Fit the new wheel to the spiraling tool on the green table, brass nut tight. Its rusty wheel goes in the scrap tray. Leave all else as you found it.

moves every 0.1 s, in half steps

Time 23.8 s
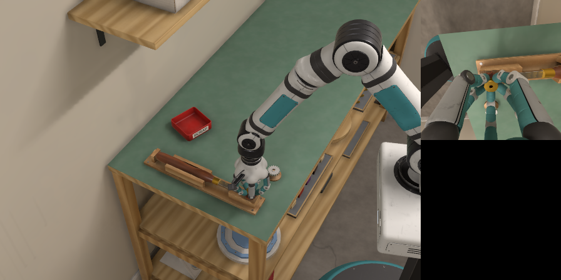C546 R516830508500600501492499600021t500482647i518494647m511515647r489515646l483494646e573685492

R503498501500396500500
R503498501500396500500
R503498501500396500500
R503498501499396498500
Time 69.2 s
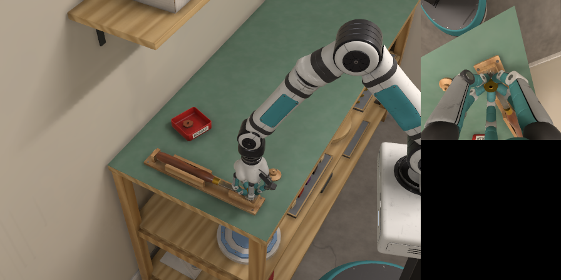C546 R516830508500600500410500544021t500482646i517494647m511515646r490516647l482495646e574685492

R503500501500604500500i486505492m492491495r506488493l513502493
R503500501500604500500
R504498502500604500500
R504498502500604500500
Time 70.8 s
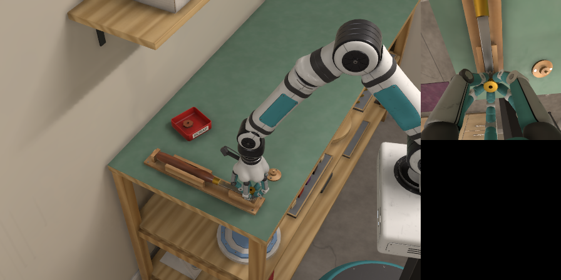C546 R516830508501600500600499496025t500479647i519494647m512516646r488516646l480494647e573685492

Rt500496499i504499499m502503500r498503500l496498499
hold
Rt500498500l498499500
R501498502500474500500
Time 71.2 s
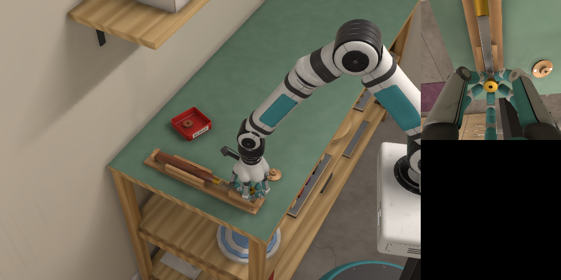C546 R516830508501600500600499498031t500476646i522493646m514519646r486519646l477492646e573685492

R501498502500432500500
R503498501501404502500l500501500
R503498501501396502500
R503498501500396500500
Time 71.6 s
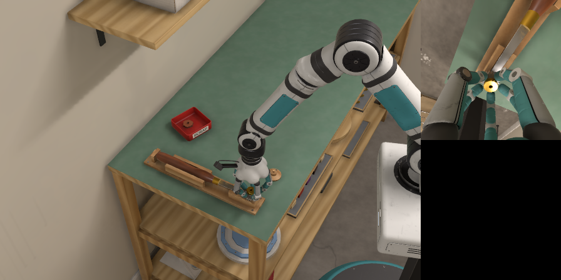C546 R516830508500600501577500564032t500476647i523493646m514519646r486519646l477493647e574685492

R501498502499396498500
R501498502500398500500
R503498501498398501500
R503498501500396500500
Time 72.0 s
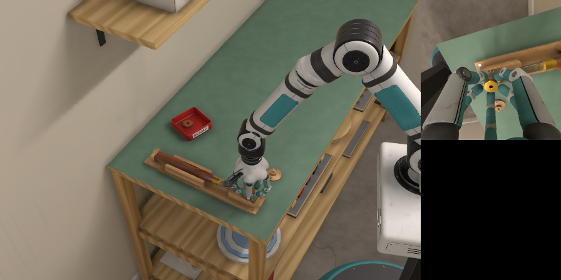C546 R516830508500600500509500600032t500476647i523493646m514519646r486519646l477493647e574685492

R501498502500396500500
R500498500500396500500
R503498501500396500500
R503498501500396500500
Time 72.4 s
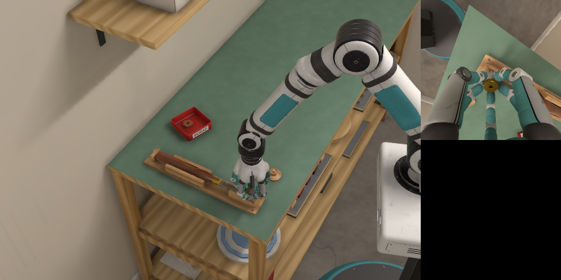C546 R516830508500600500435500576032t500476647i523493646m514519646r486519646l477493647e574685492

R503498501500398500500
R501498502500398500500
R501498502500396500500
R503500501500396500500
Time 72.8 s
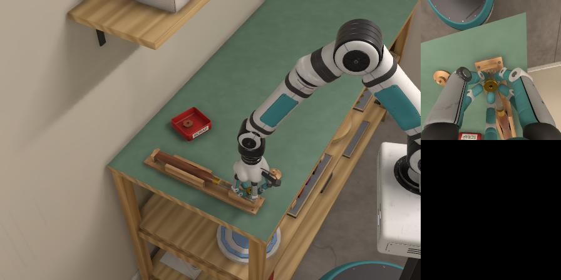C546 R516830508500600500400500508032t500476647i523493646m514519646r486519646l477493647e574685492

R502500499500396500500
R502498499500398500500
R503498501500398500500
R503498501500396500500
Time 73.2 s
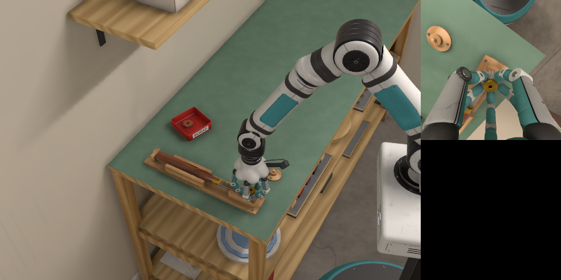C546 R516830508500600500424500435032t500476647i523493646m514519646r486519646l477493647e574685492

R501498502500396500500
R501498502500396500500
R503498501500396500500
R503498501500396500500
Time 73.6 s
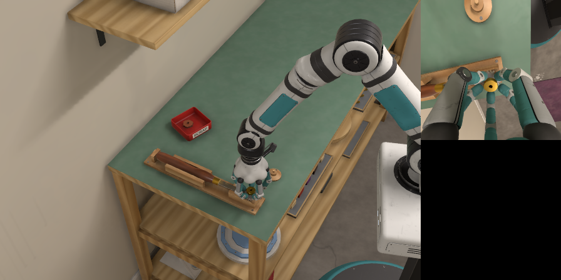C546 R516830508500600500493500400032t500476647i523493646m514519646r486519646l477493647e574685492

R503498501500398500500
R501498502500398500500
R501498502501396502500t500503500i498500500m499498500r501498500l503501500
R503498501501396502500t500505500i496501500m497496500r503496500l505501500
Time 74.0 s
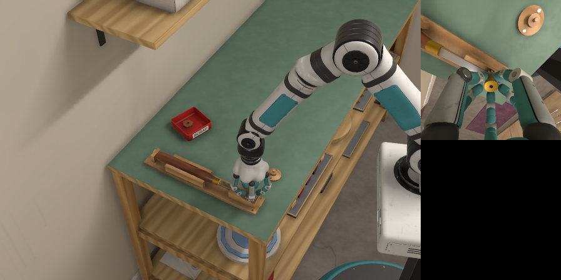C546 R516830508500600500566500424030t500477647i522493646m513518646r486519647l478493647e574685492

R503498501500408500500t500505500i496501500l505501500
R503498501500444500500t500505500i496502500m497496500r503496500l505501500
R503500501500492500500t500501500i495502500m500499500r503496500l505502500
R503500501500548500500i499500500r501500500l503501500
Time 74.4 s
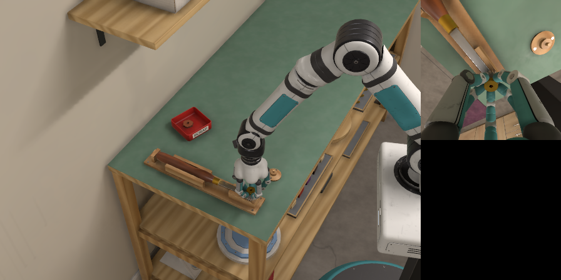C546 R516830508500600500583500444023t500480647i519494647m512516647r489515647l482494648e574685492

R503500501498588501500t500504497i495501497m497495497r503496497l505502497
R503500501498602501500t500508496i491503495m493492495r505492495l509502495
R503498501500604500500t500510495i488505493m491489493r506489493l512503493
R503498501500604500500m491490494l512502493
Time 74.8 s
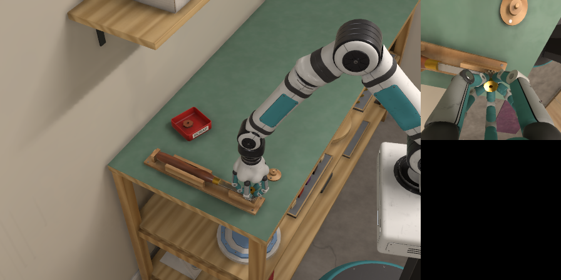C546 R516830508500600500521500402021t500481646i518493646m511515646r490515646l483495647e574685492

R503498501500604500500i489505494m492491494
R503498501500604500500
R503498501500604500500
R503498501500606500500
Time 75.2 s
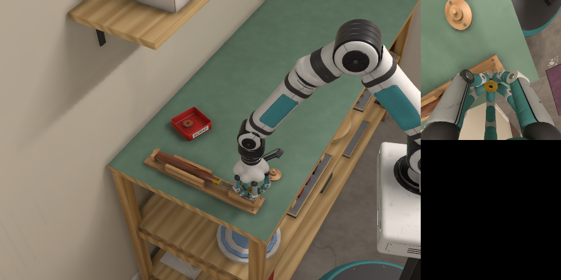C546 R516830508500600500445500416021t500481646i518494646m510515646r489514646l483494646e574685492

R503498501500606500500
R502498499498604501500
R502498499498604501500
R503498501500604500500
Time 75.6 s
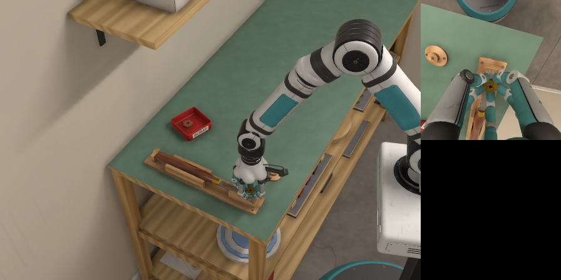C546 R516830508500600500402500481021t500481646i518494646m510515646r489514646l483494646e574685492

R503498501500604500500
R503498501500604500500
R503498501500604500500
R503498501500604500500
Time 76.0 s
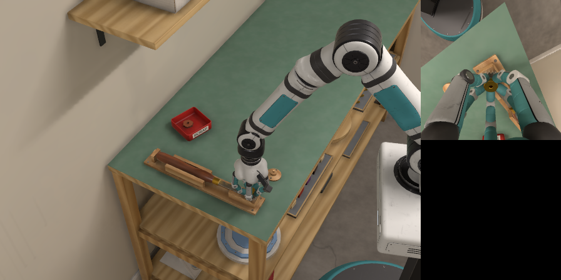C546 R516830508500600500417500556021t500481646i518494646m510515646r489514646l483494646e573685492

R503498501498604501500
R503498501498604501500
R503498501500604500500
R503498501500604500500
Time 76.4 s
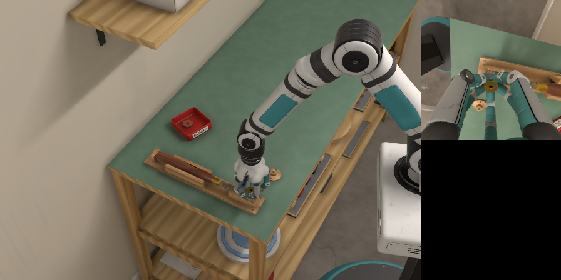C546 R516830508500600500482500598021t500481646i518494646m510515646r489514646l483494646e573685492

R502498499500604500500
R502498499500604500500
R503498501500604500500
R503498501500604500500
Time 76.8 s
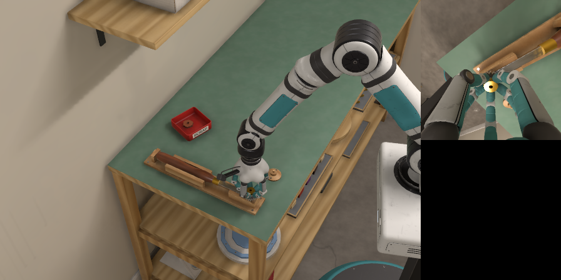C546 R516830508500600500557500582021t500481646i518494646m510515646r489514646l483494646e573685492

R503498501500604500500
R503498501500604500500t500507497i491504496m495492496r506493496l510502495
R501498502500604500500t500503499i497501498m498497498r502497498l504501498
R501498502500602500500t500499500i501500500m500501500r499500500l499500500
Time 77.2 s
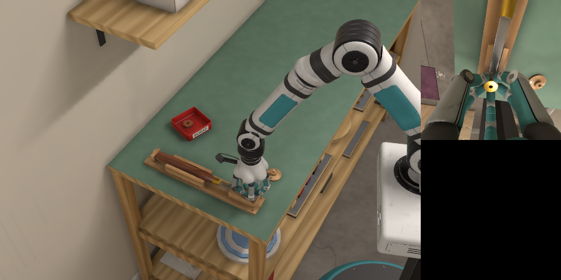C546 R516830508501600500599500517022t500481647i518494646m511515647r489515646l482494646e573685492

R501498502501570502500r499500500
Rm500501500r499500500
R503498501500504500500t500499500i501500500r499500500l500499500
Rt500497500i503499500m501502500r498502500l498499500
Rt500496499m502503499r498503499l497498499
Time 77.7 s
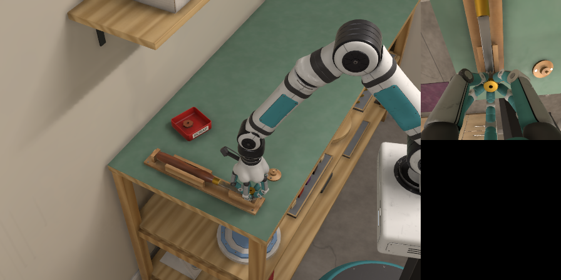C546 R516830508500600500600500496026t500479647i520493646m512517647r487516647l480494647e573685492

Rt500498499r499502499
R503498501500498500500t500499500m502502500r499502500l498499500
R501498502500466500500
R501498502500422500500
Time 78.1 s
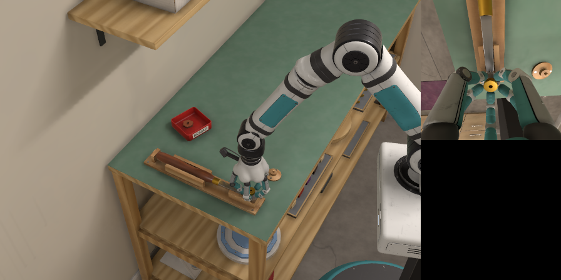C546 R516830508500600500600500506031t500476646i522493647m514519646r486519646l478493646e573685492

R503498501500400500500
R503498501500398500500i501500500
R503498501500398500500
R501498502500396500500
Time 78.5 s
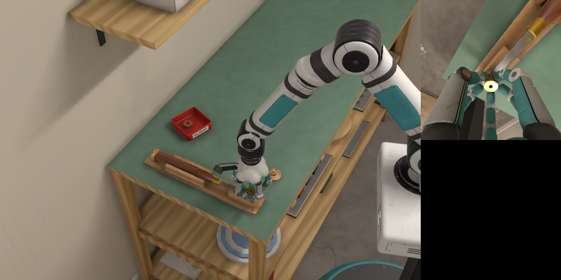C546 R516830508500600501567499574032t500476647i523493647m514519646r486519646l477492647e573685492

R501498502500396500500
R503500501498396501500
R503500501498396501500
R503498501500398500500
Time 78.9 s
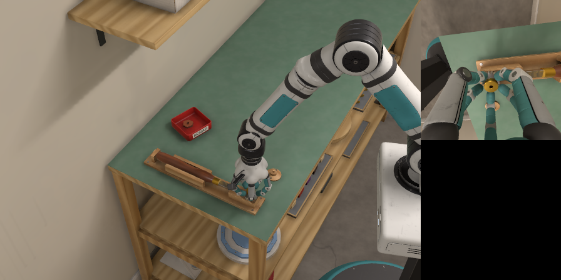C546 R516830508500600500495500600032t500476647i523493647m514519646r486519646l477492647e574685492

R503498501500398500500
R501498502500396500500
R501498502500396500500
R503498501500396500500
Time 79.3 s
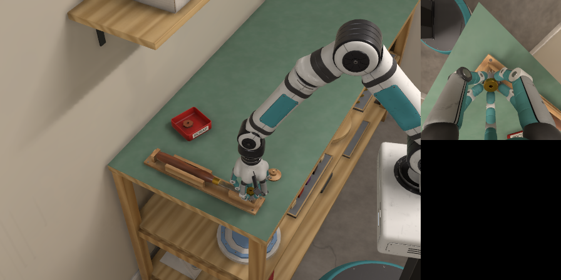C546 R516830508500600500425500567032t500476647i523493647m514519646r486519646l477492647e574685492

R503498501500398500500
R501498502500398500500
R501498502500396500500
R503500501500396500500
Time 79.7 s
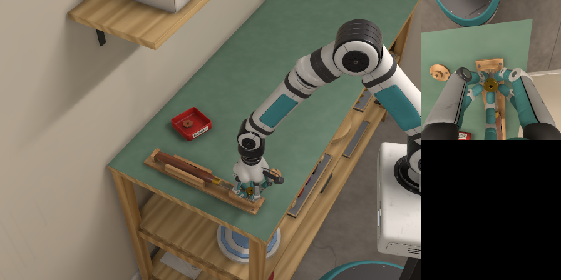C546 R516830508500600500400500494032t500476647i523493647m514519646r486519646l477492647e574685492

R503498501500396500500
R503498501500396500500
R501498502500398500500
R503498501500398500500
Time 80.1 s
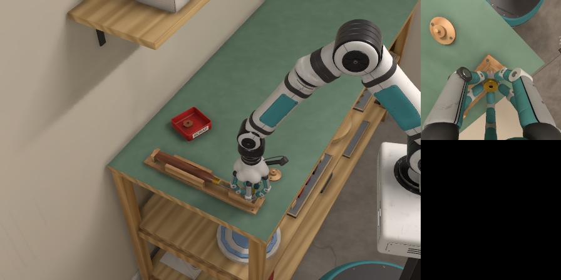C546 R516830508500600500434500425032t500476647i523493647m514519646r486519646l477492647e573685492

R503498501500396500500
R503498501500396500500
R501500502500396500500
R501500502500396500500
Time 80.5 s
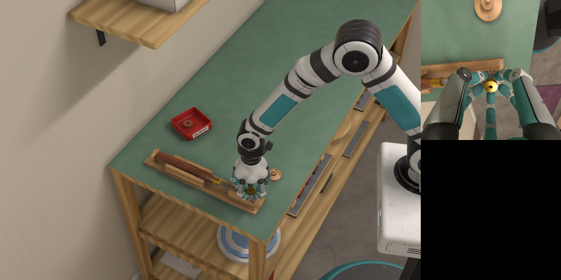C546 R516830508501600500507500400032t500476647i523493647m514519646r486519646l477492647e573685492

R503498501500398500500
R503498501498398501500t500503500i497501500m499498500r502498500l503501500
R503498501498396501500t500505500i495501500m498496500r503497500l504502500
R501498502501414502500t500505500l505502500
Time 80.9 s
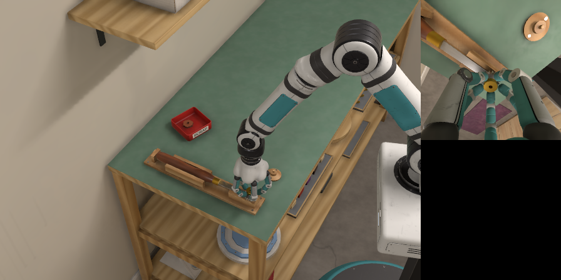C546 R516830508501600500575499434028t500479647i521493647m513518646r487518646l479493647e573685492

R500498500501452502500t500505500i495502500m497496500r503496500l505502500
R503498501500502500500t500505500i495502500m497496500r501498500l505502500
R503498501500558500500t500502499i497501499m498498499r501498499l502501499
R503500501500592500500t500505497i493502496m496495496r504494496l507502496
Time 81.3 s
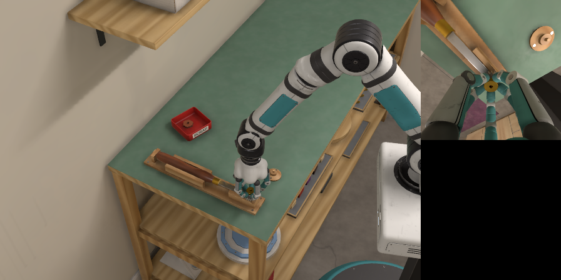C546 R516830508500600500576500435023t500481648i518494648m512516647r488516647l482495648e573685492

R503500501500604500500t500508495i489504493m493491494r507490494l512503493
R503498501500604500500t500509495i488505493m492491494r507490494l512503493
R503498501498604501500
R503498501498604501500
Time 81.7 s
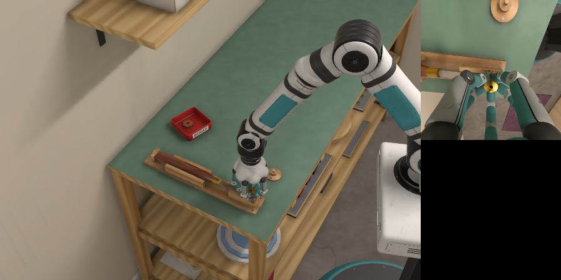C546 R516830508500600500508500400021t500482646i517494646m512515646r489515646l483495646e573685492

R503498501500604500500m493491494
R503498501500604500500
R502498499500604500500
R503498501500604500500
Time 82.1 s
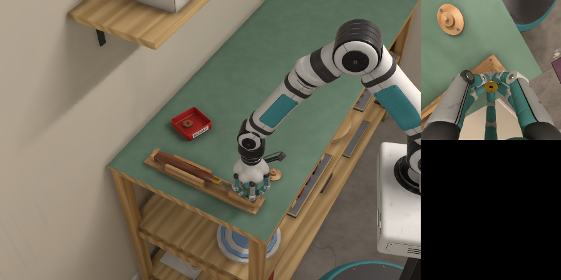C546 R516830508500600500434500425021t500482646i517494646m511515646r489515646l483495646e573685492

R503498501500604500500
R503498501500606500500
R503498501500604500500
R501498502500604500500
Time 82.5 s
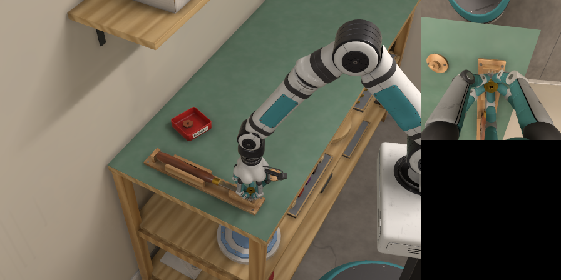C546 R516830508500600500400500494021t500482646i517494646m512515646r489515646l483495646e573685492

R501498502498604501500
R501498502498604501500
R501498502500604500500
R501498502500604500500
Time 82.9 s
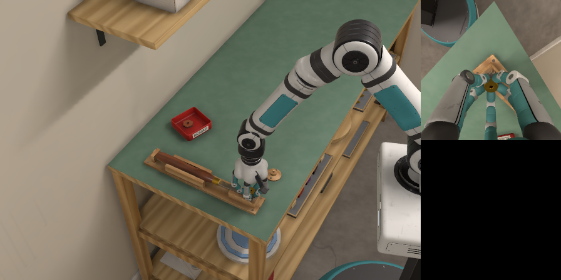C546 R516830508500600500426500567021t500482646i517494646m512515646r489515646l483495646e573685492

R503498501500604500500
R503498501500604500500
R503498501500604500500m492492494r506490494l511501494
R503498501500604500500
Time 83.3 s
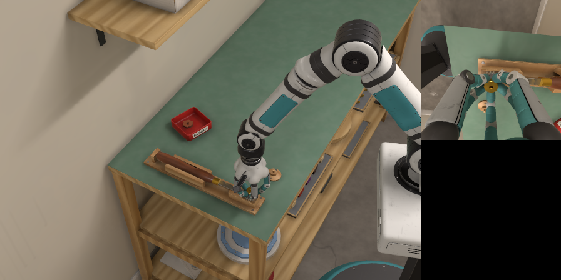C546 R516830508500600500495500600021t500482646i517494646m512515646r489515646l483495646e573685492

R503498501500604500500
R503498501500604500500
R503498501500606500500
R503498501500606500500
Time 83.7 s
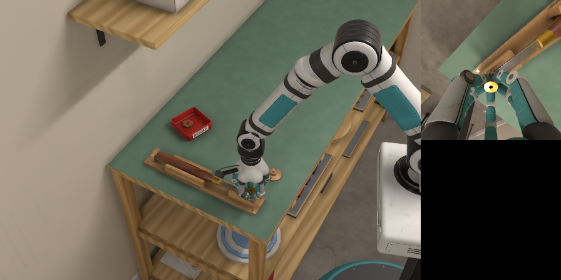C546 R516831508500600500568500573021t500482646i517494646m511515646r489515646l483494646e573685492

R503498501500604500500t500506497i492503495m495494496r504493496l508502496
R503498501500604500500t500502499i498501499m498498499r501498499l502501499
R503498501500596500500t500499500i501500500m500501500r500501500l499500500
R503498501500560500500m500501500
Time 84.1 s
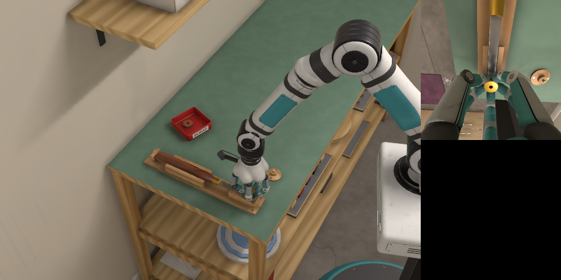C546 R516830508500600500600500505023t500481647i518494647m512516646r489516646l482494646e573685492

Rt500499500i501500500m500501500r499501500
Rm500501500l499499500
R503498501500500500500t500497500i503499500m502503500r497502500l497498500
Rr498502500
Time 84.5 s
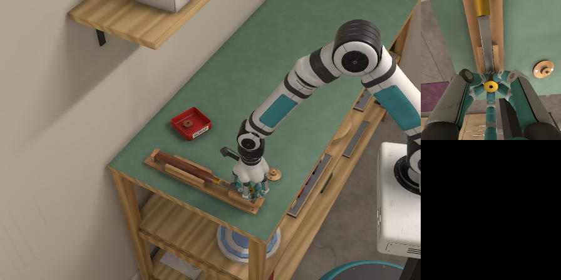C546 R516830508500600500600500496026t500479647i520493647m512517646r488517646l480493646e573685492

Rm501502500l498499500
R501498502500492500500t500498500i502500500
R501498502500456500500l499500500
R501498502500418500500r500501500
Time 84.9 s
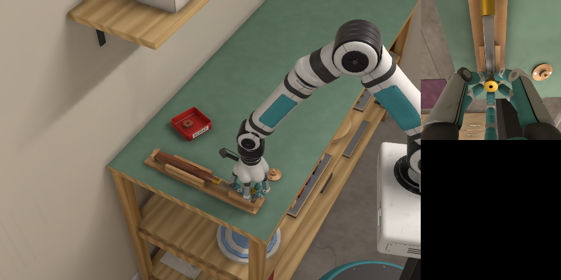C546 R516830508501600500600499510031t500476647i523493647m514519646r486519646l478492646e573685492

R503498501501400502500
R503498501501396502500
R503498501500396500500
R501498502500398500500m501500500
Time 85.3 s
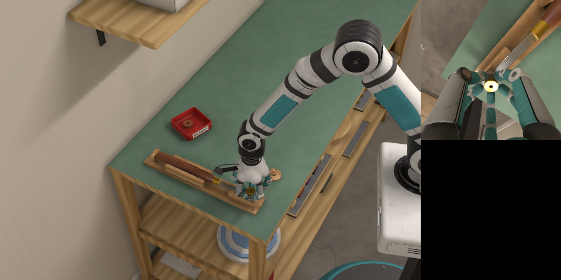C546 R516830508500600501564500577032t500476647i523493647m514519646r486519646l478492647e573685492

R501498502500398500500
R503498501500396500500
R503498501500396500500
R501500502500396500500
